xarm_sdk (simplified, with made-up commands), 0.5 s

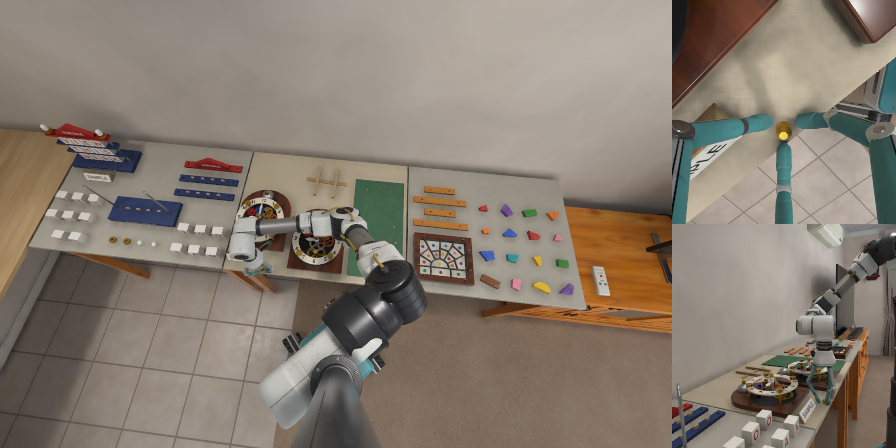R 456 16 12, 0 0 -100, -89 45 0, 26, tips 0 -20 199, 17 10 200, -17 10 199. Base. Head -39 67. Camera 22 -42 1230, 30 -24 -92, -62 -78 0
arm.set_servo_cartesian([456.2, 15.9, 12.0, 179.9, -0.1, -116.8])
arm.set_gripper_position(128)
arm.move_thumb(0.0, -19.5, 199.2)
arm.move_index(17.0, 9.6, 199.6)
arm.move_middle(-16.9, 9.7, 199.2)
base.move(0.0, 0.0, 0.0)
head.move(-38.6, 67.0)

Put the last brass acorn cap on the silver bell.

arm.set_servo_cartesian([456.3, 15.9, 11.9, 179.9, -0.1, -116.8])
arm.set_gripper_position(43)
arm.move_thumb(0.0, -11.3, 199.2)
arm.move_index(7.1, 4.0, 199.6)
arm.move_middle(-9.2, 5.8, 199.1)
base.move(0.0, -0.1, 0.0)
